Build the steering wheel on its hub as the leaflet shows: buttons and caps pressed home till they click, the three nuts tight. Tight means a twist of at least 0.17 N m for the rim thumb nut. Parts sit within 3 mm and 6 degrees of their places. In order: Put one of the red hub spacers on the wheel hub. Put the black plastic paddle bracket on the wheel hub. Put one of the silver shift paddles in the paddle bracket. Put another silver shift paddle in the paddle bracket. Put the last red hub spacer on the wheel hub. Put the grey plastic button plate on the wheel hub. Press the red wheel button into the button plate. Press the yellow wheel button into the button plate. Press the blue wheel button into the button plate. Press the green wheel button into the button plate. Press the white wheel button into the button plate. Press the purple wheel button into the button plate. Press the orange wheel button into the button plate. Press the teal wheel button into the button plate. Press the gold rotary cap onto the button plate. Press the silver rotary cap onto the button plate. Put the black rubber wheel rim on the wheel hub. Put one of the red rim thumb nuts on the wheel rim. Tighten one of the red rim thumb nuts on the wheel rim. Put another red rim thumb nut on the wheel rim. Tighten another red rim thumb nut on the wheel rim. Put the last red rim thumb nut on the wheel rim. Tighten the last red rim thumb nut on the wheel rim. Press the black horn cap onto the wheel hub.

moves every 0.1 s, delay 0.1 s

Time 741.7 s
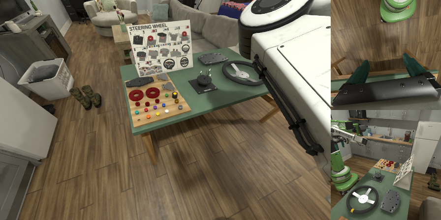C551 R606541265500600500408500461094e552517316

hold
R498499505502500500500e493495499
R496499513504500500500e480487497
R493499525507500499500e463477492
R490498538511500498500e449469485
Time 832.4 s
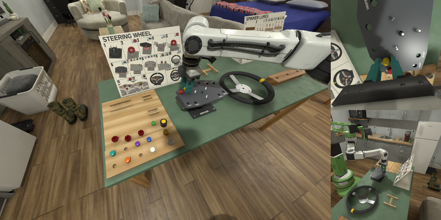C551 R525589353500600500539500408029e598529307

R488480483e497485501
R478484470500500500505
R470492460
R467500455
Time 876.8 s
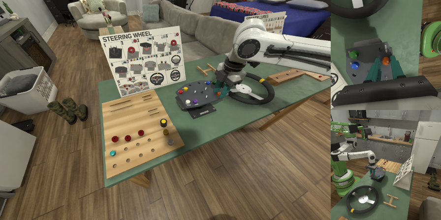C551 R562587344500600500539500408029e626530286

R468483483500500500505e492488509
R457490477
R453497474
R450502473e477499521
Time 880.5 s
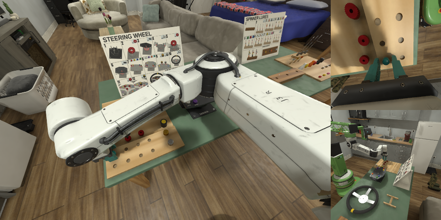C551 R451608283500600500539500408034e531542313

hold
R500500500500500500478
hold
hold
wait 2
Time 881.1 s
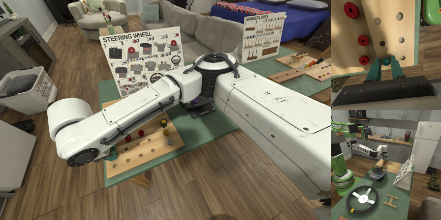C551 R451609283500600500539500408029e531542313

hold
R500498499
R501490500e500491501
R503480501500500500490e504485503
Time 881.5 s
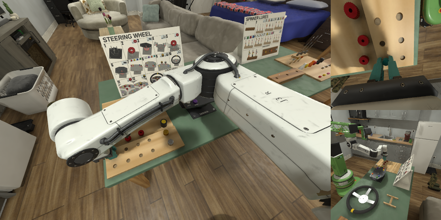C551 R451608283500600500539500408018e531542313

R512470507e512482505
R523467512e526481508
R535471520e539483509
R545480525e550488508
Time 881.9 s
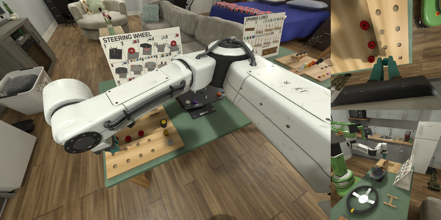C551 R457597287499600500539500408018e537535315

R549485527e554490505
R549486527e556490502
R549486527e554489499
R550486527e555491495
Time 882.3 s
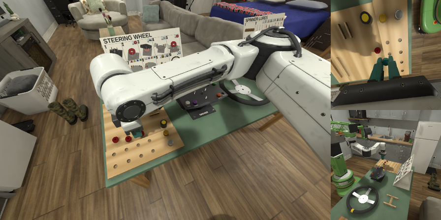C551 R477591298499600500539500408017e559531317

R549484527
R549486527
R549487527e550492485
R550487527e549490482
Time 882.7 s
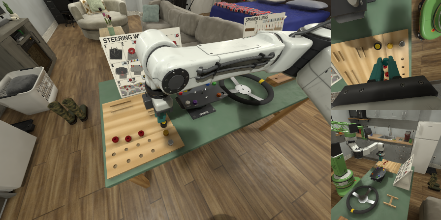C551 R498585310500600500539500408017e582528314

R550489527e546493480
R550491528e544496478
R550494528e541499477
R550495528e536499477
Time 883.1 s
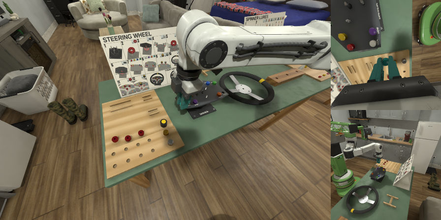C551 R519579321500600500539500408017e602524305

R550498528e533502477
R551500528e530503477
R551500528e525502479
R551500528e522501480
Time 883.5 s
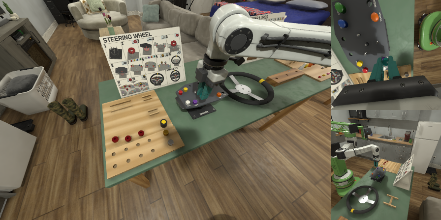C551 R541579333500600500539500408017e616526295

R551501528e520503481
R549501527e515502484
R544505524e513503486
R536511519
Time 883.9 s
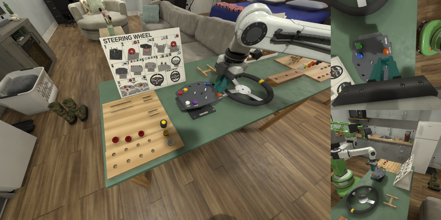C551 R559580344500600500539500408017e624527288

R522512512
R509515505
R501511501
R500505500
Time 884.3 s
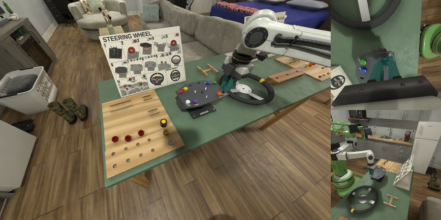C551 R569584349500600500539500408017e627529285

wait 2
R500500500
R500502500
R500505500
R500505500
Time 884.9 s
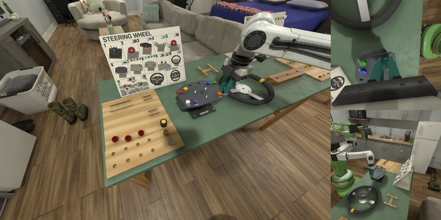C551 R570586349500600500539500408017e627530285

R500505500
R500504500
R500505500
R500504500
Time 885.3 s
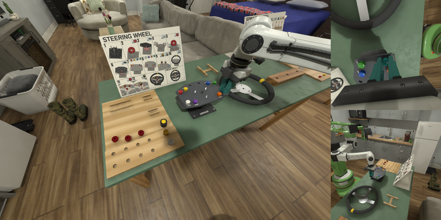C551 R570588349500600500539500408017e627532285

R500504500
R500503499
hold
hold
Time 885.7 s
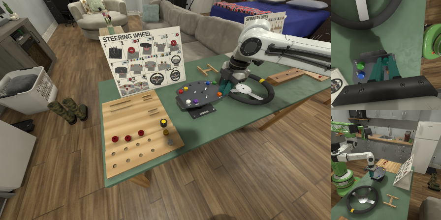C551 R570590349500600500539500408017e627533285

hold
R500499500
R500498500500500500514
R500498500500500500512
hold
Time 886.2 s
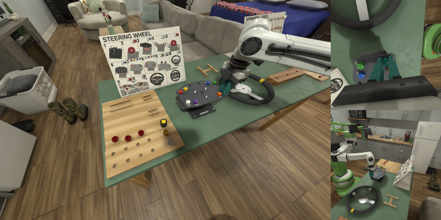C551 R570589349500600500539500408017e627533285

hold
hold
hold
R500498500
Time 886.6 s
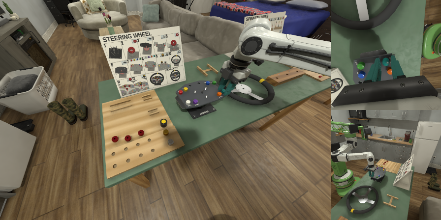C551 R570589349500600500538500408029e627532285

R500491499
R498483498e500487501
R490480493500501500500
R479481487500502500509
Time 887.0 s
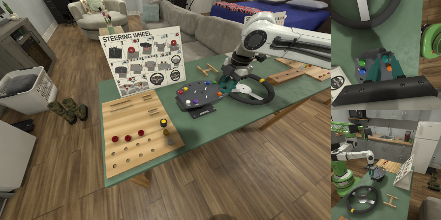C551 R569585349500600500538500408029e627530285

R467489479500503500500
R458497473499503500500
R455501470499503500500e488497513
R454501470500503500500e484497516
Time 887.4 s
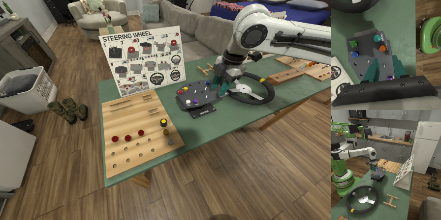C551 R554581339500600500535500406038e624527288

R454501471500503500500e481498518
R454502470500503500500e479499519
R455501470500503500500
R455503470499503501500
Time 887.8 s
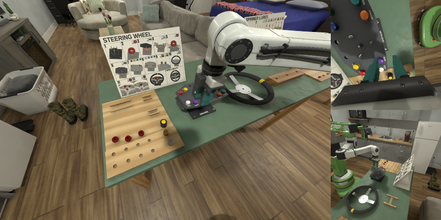C551 R535582327500600500530500405038e617527295

R455507471499503501500
R455511471500503500500e466506523
R457517472500503500500
R459522473
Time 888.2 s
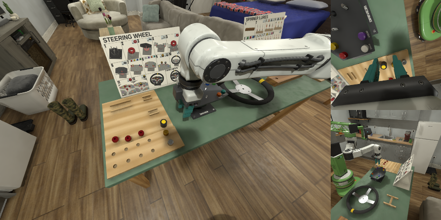C551 R516586315500600500526500403038e604528304

R464525477500502500500e465515516
R470524480500503500500e470514512
R481520488e483514506
R492515495500501501500e493511501
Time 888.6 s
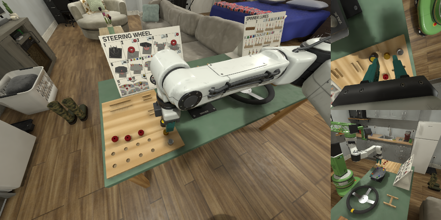C551 R502595305501600500522500403038e589534311

R498510499e498506500
R500505500
R500501500
hold
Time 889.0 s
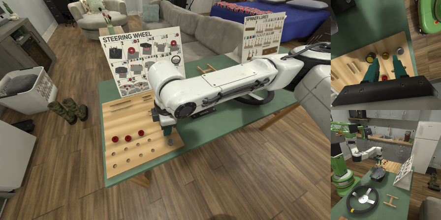C551 R501599305500600500522500402038e587537312

hold
R500505500
R500511500
R500515500
R500516500
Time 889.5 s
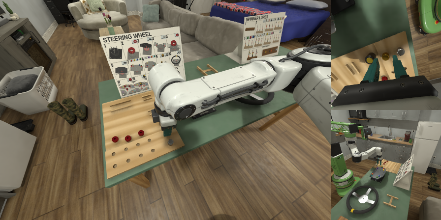C551 R501602305500600500522500402038e587539311

R500515500
R500511500
R500506500
hold
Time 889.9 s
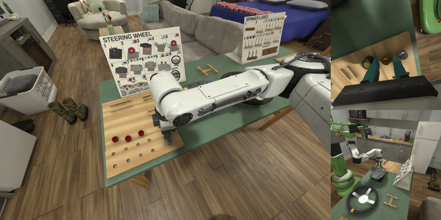C551 R501608305500600500522500402038e587543311

hold
R500499500500500500474
hold
hold
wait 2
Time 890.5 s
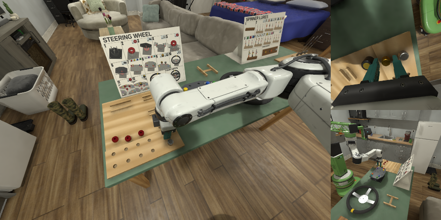C551 R501608305500600500522500402038e587543311

hold
hold
hold
R501499499
R501492500
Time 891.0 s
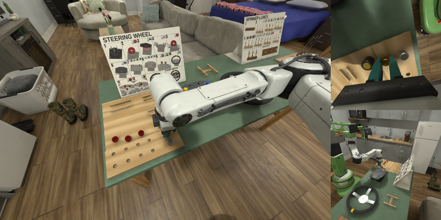C551 R501608305500600500522500402022e587543311

R501482501500499500500
R503470506500498500500
R507461513500497500500
R513460524500497500500e514470497
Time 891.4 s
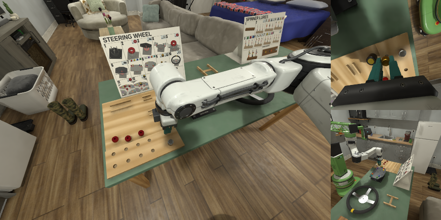C551 R502599307500600500524500403022e588539311

R518463533500497500500
R521467538500497500500
R522472540500496499500
R523478544500496499500
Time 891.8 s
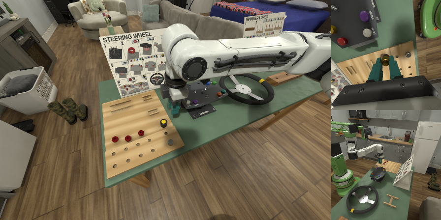C551 R509584321500600500528500404022e594528309

R525484546500497500500
R526491547500497500500e510496495
R526497548501496500500e506498497
R526500548501496500500e502500499
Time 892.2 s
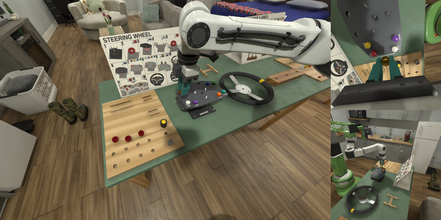C551 R518579337500600499533499406022e599525307

R526502546500497500500e500503500
R522506540501498500500e497505502
R517512532501498500500e497507502
R510515519e498507503
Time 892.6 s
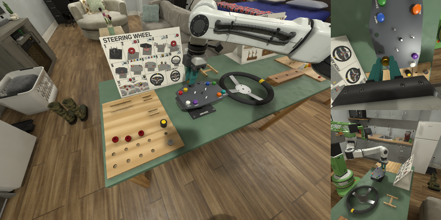C551 R529580356500600499537499407022e599526307

R504515507
R500510501
R500504501
hold
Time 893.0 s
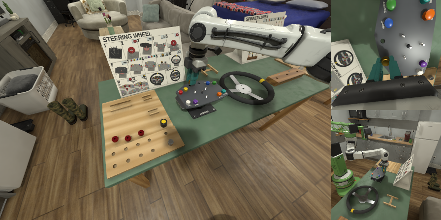C551 R532585362500600500538500408022e598528307

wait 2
R500500499
R499502498
R499504498
R499505499
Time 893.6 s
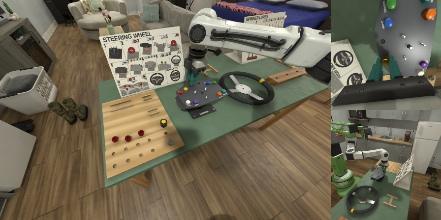C551 R532586361500600500538500408022e599529307

R500505499
R500504500
R500504500499500499500
R500504500497500498500
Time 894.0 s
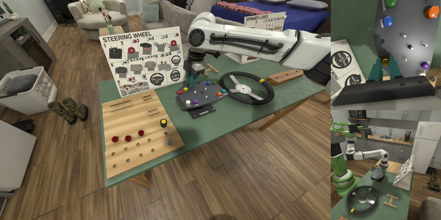C551 R531588361500600500538500408022e599530307

R500505500495500498500
R500506500495500498500
R500506500495500498500
R500506500
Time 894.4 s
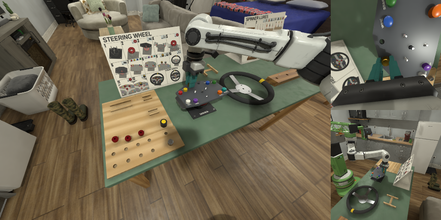C551 R531589361502600495538495408022e595531309

hold
hold
R501501499504500502500
R501498499509500504514
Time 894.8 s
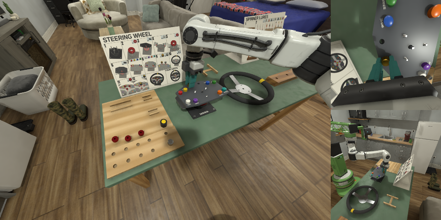C551 R531589362504600491538491408022e593530310

R501497499507500503511
R500499499503500501500
hold
hold
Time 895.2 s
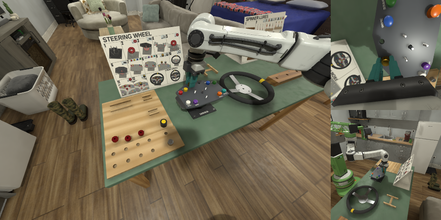C551 R531588361500600500538500408022e598531307

hold
R500498500
R500492499
R499484496e502489500
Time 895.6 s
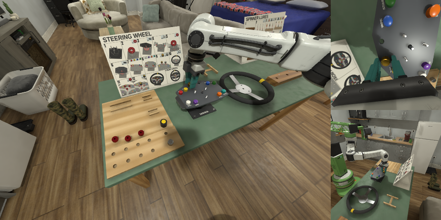C551 R531588361500600500538500408033e598531307

R494481484
R489483470500500500505
R484491458e509494495
R482497452e507495496
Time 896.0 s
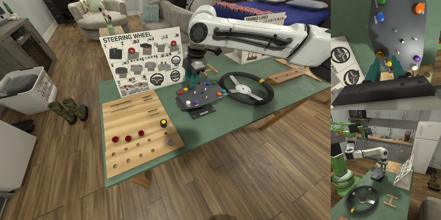C551 R530583357500600500538500408033e600528306

R481502450
R481503450
R480505450
R480507449
